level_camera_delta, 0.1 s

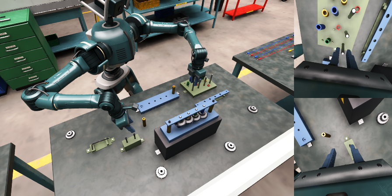R -113 650 444, 33 94 7, 22 0 -98, 46. L 264 685 784, 0 100 2, 44 1 -90, 22. Base. Camera 779, -4 72 69, 100 6 0

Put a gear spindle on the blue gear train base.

R500500500 L500515500500500500500 B500500500
